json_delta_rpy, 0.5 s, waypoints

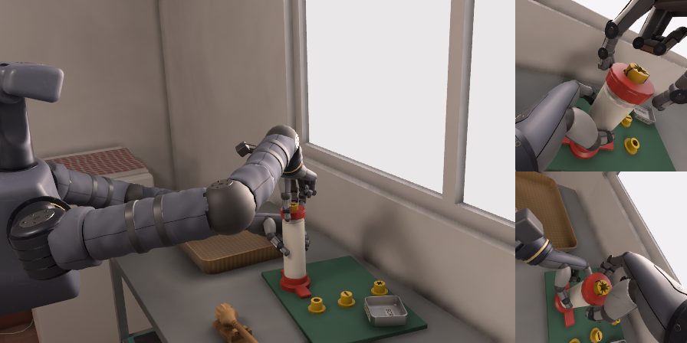R 636 -84 215, 0 -1 -100, 73 69 -1, 65, tips 15 6 125, 24 87 126, 6 87 126, -10 40 63, -21 39 57. L 640 -87 116, 15 -85 -50, -98 -17 0, 44, tips 16 -14 124, 23 -72 125, 7 -75 125, -10 -43 56, -22 -42 51. Base. Camera 12 -1266 725, 40 87 -29, 90 -43 -5

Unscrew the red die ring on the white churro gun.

{"right": {"position": {"x": 0.9, "y": -0.1, "z": -0.4}, "rotation": {"roll": 0.0, "pitch": 0.0, "yaw": -52.8}, "thumb": {"thumb_x": 0.4, "thumb_y": -0.4, "thumb_z": 0.0}, "index": {"index_x": 0.0, "index_y": 0.2, "index_z": 0.0}, "middle": {"middle_x": 0.3, "middle_y": 0.3, "middle_z": 0.0}, "ring": {"ring_x": 0.0, "ring_y": 0.0, "ring_z": 2.0}, "little": {"little_x": 0.5, "little_y": -0.2, "little_z": 1.2}}, "left": {"position": {"x": 1.2, "y": 0.8, "z": -4.0}, "rotation": {"roll": -0.1, "pitch": 0.4, "yaw": 0.1}, "grip": 0.30, "thumb": {"thumb_x": 3.6, "thumb_y": -46.8, "thumb_z": -17.8}, "index": {"index_x": -2.6, "index_y": 21.4, "index_z": -6.9}, "middle": {"middle_x": -0.6, "middle_y": 21.7, "middle_z": -6.5}, "ring": {"ring_x": -0.1, "ring_y": -0.2, "ring_z": -0.3}, "little": {"little_x": 0.3, "little_y": 0.0, "little_z": 0.0}}}
